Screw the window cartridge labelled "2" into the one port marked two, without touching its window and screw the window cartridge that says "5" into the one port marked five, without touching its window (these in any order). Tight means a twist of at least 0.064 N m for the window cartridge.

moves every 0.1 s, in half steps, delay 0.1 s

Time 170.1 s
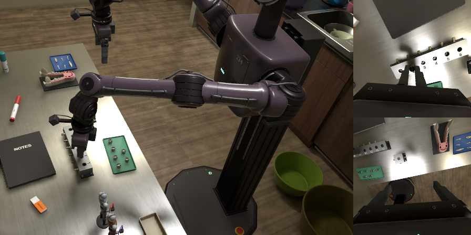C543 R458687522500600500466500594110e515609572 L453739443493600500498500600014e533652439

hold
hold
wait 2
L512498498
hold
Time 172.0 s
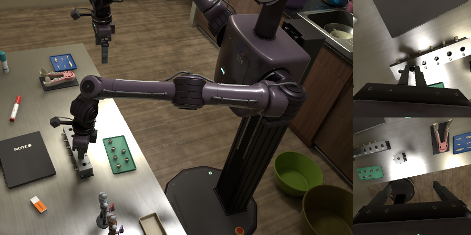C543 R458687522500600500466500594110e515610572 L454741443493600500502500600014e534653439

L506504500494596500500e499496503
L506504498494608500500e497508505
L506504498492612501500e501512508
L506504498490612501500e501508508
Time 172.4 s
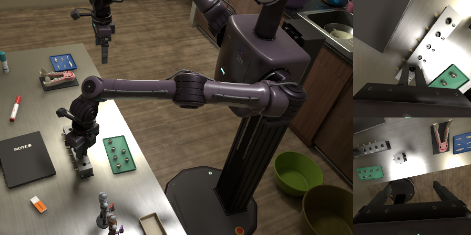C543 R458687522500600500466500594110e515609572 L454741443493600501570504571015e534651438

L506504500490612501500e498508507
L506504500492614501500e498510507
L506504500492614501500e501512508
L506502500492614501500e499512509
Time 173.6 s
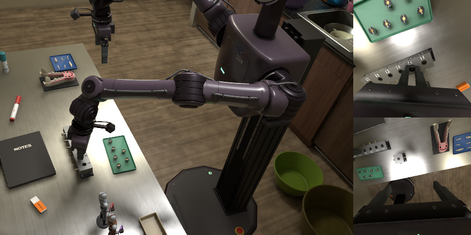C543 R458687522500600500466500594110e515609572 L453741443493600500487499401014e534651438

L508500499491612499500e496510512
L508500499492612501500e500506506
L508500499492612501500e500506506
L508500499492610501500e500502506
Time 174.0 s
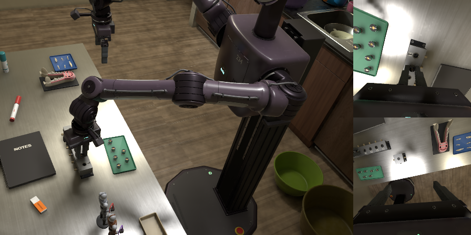C543 R458687522500600500466500594110e515609572 L453741443493600500410494456015e534651438

L508500499492600501500
L508500499494584500500
L508498499496548499500
L508498499497516499500
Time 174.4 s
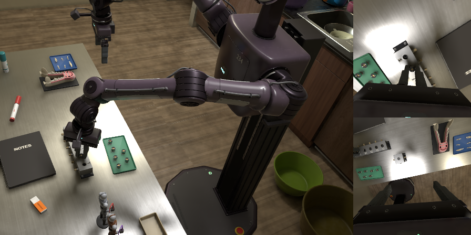C543 R458687522500600500466500594110e515609572 L453741443493600500403493524015e534647438

L508498499500502500500
hold
hold
L506498500500500500500
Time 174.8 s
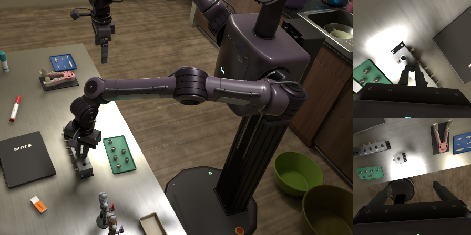C543 R458687522500600500466500594110e515609572 L453741443493600500404493527015e534647437

hold
hold
hold
L504498501500500500500
hold
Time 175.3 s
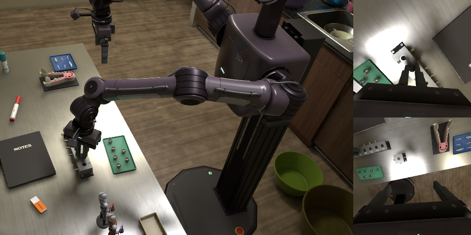C543 R458687522500600500466500594110e515609572 L453741443493600499404493528015e534647438

hold
hold
L506498498500500500510
L506498498500500500508
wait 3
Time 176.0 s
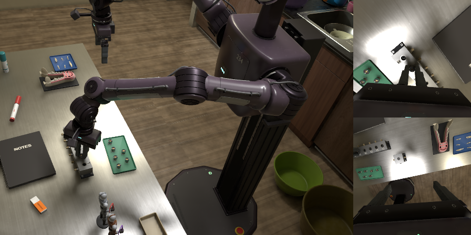C543 R458687522500600500466500594110e515609572 L453741443493600499404493528015e534647438

hold
L504498499
L506498498503478501500
L508498497504448501500
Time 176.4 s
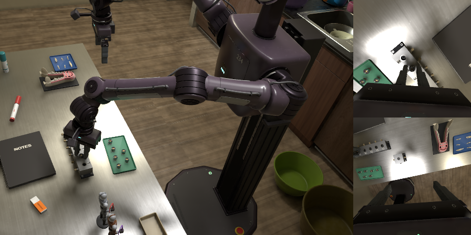C543 R458687522500600500466500594110e515609572 L454741443493600500402493521023e534647438

L506498498506422500500
L504498499508402499500
L506498498508392499500
L506498500506388500500
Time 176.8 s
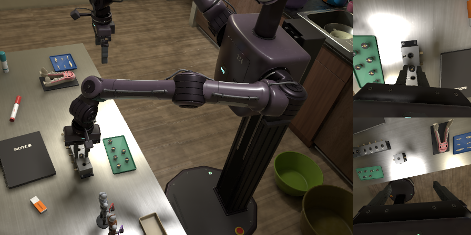C543 R458687522500600500466500594110e515609572 L453741443493600500413494451023e533653439

L508498499506388500500
L508498499507388502500e499522515
L508500499507390502500e499508504
L509498497508390499500e498504507
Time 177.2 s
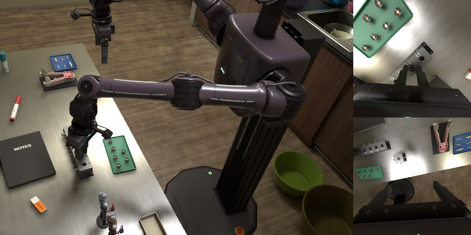C543 R458687522500600500466500594110e515609572 L453741443493600500471498404023e533657442

L509498497508388499500e498504507
L508498499507388502500e499506503
L508498499507388502500e501506502
L508498499509388501500e499506504
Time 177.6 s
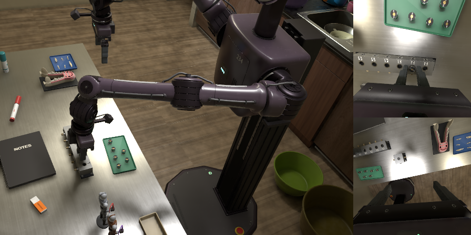C543 R458687522500600500466500594110e515609572 L453741443493600500554504416023e533657442

L508498499508388499500e497506511
L508498499508388499500e500508513
L508496499506388500500e501506510
L509498497506388500500e500504506
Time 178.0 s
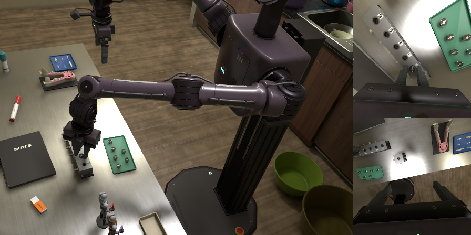C543 R458687522500600500466500594110e515609572 L453741443494600500600506498023e533657442

L508498499509388501500e499508504
L508498499509388501500e499506503
L510500499508388499500e499504504
L510498499506388500500e501506508
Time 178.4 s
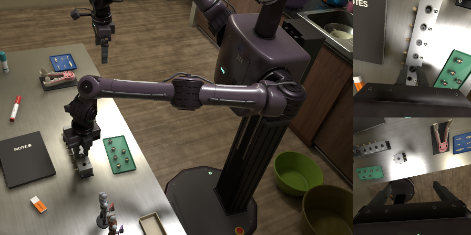C543 R458687522500600500466500594110e515609572 L453741443494600500566504575023e533657442

L508498499507388502500e499508504
L508498499509388501500e499506503
L509498497508400499500e500504506
L508498499506416500500e498504507
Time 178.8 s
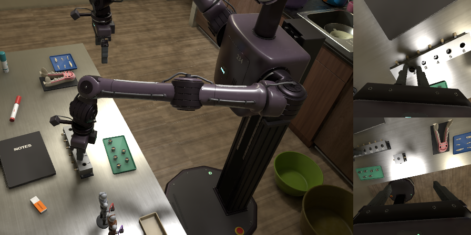C543 R458687522500600500466500594110e515609572 L453741443493600500489499599023e533657442

L508498499504444501500e499506504
L508498499503478501500
L508498499500496500500
hold
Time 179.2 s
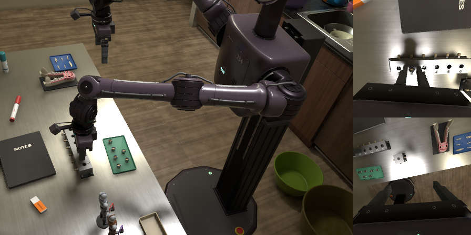C543 R458687522500600500466500594110e515609572 L453741443493600500464497593023e533657442

hold
L509498497501500502477
hold
L509498497500500500500
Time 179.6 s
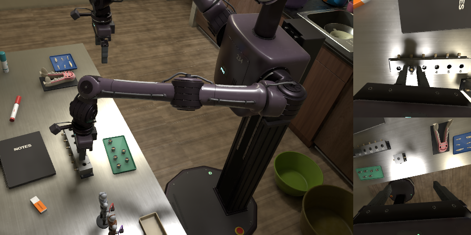C543 R458687522500600500466500594110e515609572 L453741443493600500464497593023e533657441

hold
L508498499
hold
hold
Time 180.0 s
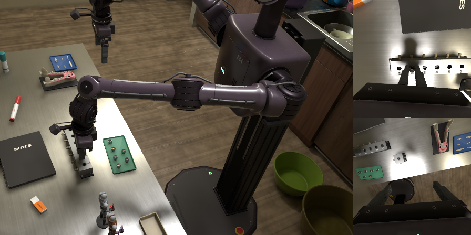C543 R458687522500600500466500594110e515609572 L453741443493600500464498593014e533657442

L508498499498520501500
L508498499496550501500
L508496499494576500500
L508496499494598500500
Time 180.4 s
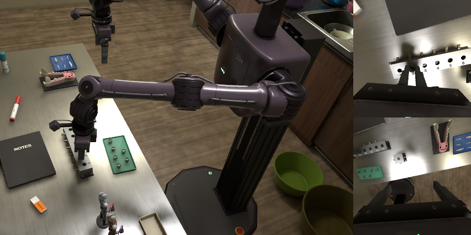C543 R458687522500600500466500594110e515609572 L453741443493600500499500600014e533654440

L510498499492608501500
L510498499492610501500e500494500
L510498499491612499500e497506511
L508498499489612499500e497510516
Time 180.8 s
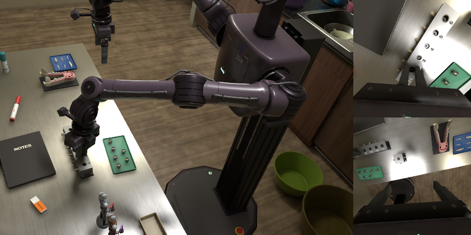C543 R458687522500600500466500594110e515609572 L453741443493600501575505566015e534651438

L508498497490610501500e499510511
L508498497492610501500e498506507
L508498497492612501500e498508507
L508498497492612501500e496512508
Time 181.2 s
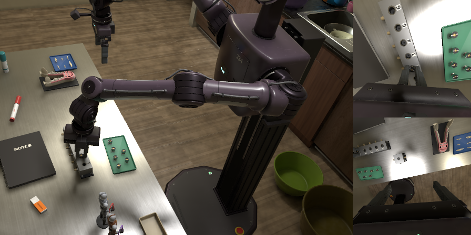C543 R458687522500600500466500594110e515609572 L453741443493600500599507485015e534651438

L508498497492610501500e498510507
L508498497492610501500e496510508
L508498497492612501500e498508507
L508498497492612501500e498510507
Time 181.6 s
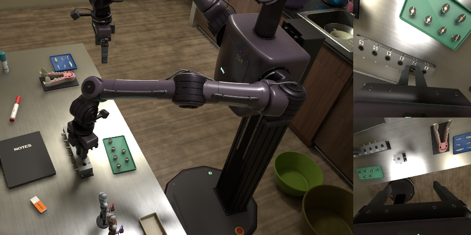C543 R458687522500600500466500594110e515609572 L454741443493600500553504415015e534651437

L508498497492612501500e501510508
L508498497492612501500e499508509
L508498497491612499500e496508514
L508498497491612499500e496510514
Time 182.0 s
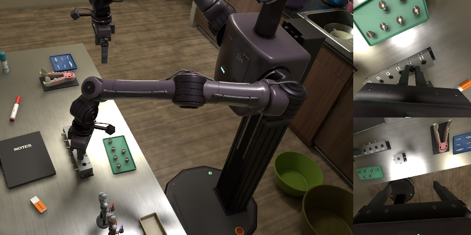C543 R458687522500600500466500594110e514609572 L454741443493600501469499405014e534650438

L508498499490612501500e501512508
L508498499492610501500e499508509
L508498499492610501500e501508508
L508498499492612501500e501506508
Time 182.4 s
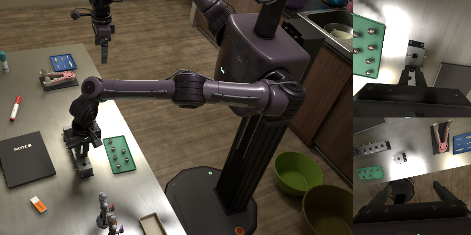C543 R458687522500600500466500594110e515609572 L454741443493600500412494452015e534651438

L508498499492602501500e499498504
L508498499494584500500e500492506
L508498499496556499500
hold
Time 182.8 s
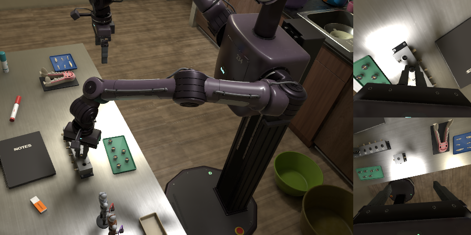C543 R458687522500600500466500594110e515609572 L453741443493600500403493521015e534648437

L508498499500504500500
hold
L506498500500500500500
hold
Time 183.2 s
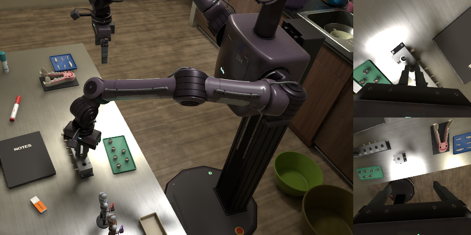C543 R458687522500600500466500594110e515609572 L453741443493600500404493527015e534647437

hold
hold
hold
L506498500500500500500
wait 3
L506498500500500500510
L506498500500500500508
hold
hold
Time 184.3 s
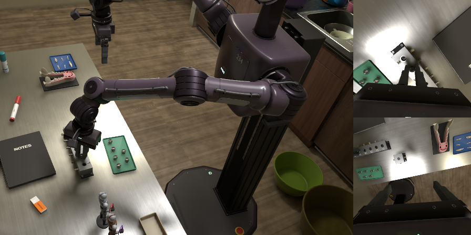C543 R458687522500600500466500594110e515609572 L453741443493600499404493527015e534648438

hold
hold
L505498496502490499500
L505498496504462501500
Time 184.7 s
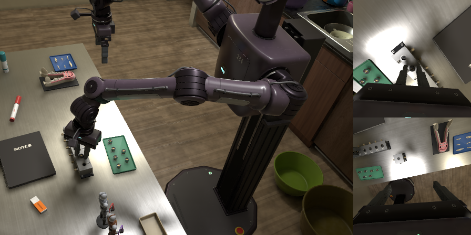C543 R458687522500600500466500594110e515609572 L454741443493600500403493524023e534648438

L506498500504432501500
L506498498506408500500
L506498500509394501500
L506498500509390501500
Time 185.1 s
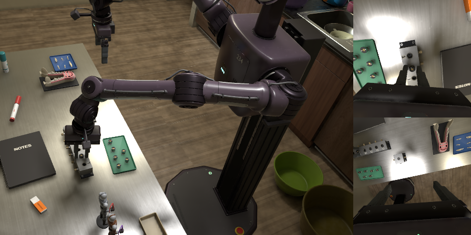C543 R458687522500600500466500594110e515609572 L454741443493600500409493459023e534652438

L508500497508390499500
L508500497508388499500e498528526
L508498499506388500500e499512515
L508496499506388500500e500506513
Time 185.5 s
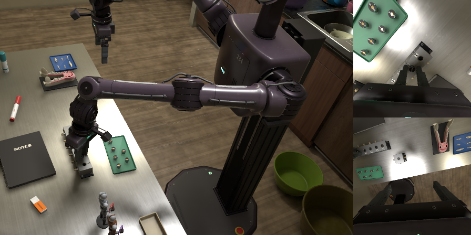C543 R458687522500600500466500594110e515609572 L453742443493600500463498407023e533657441

L508496499509388501500e499510509
L508498499509388501500e497508505
L509500497508390499500e500506506
L508498497506390500500e499504509
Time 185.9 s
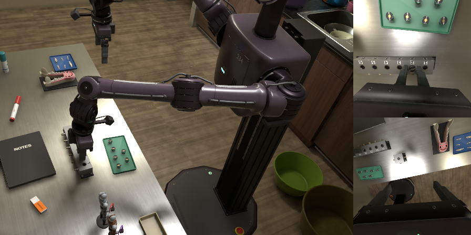C543 R458687522500600500466500594110e514609572 L453741443493600500556504417023e533657442

L508498499506388500500e500502506
L510498499509388501500e499506503
L508498499509388501500e499506504
L510498499508388499500e501506508
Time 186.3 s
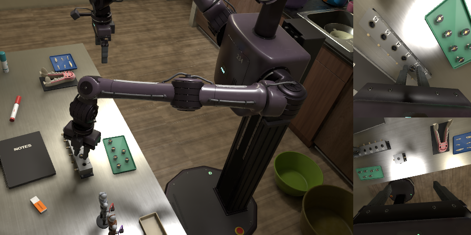C543 R458687522500600500466500594110e514609572 L453741443493600500597507478023e533657441

L511498501508388499500e500506506
L508498499507388502500e499506503
L508498499506388500500e500502506
L509498497508388499500e498502507
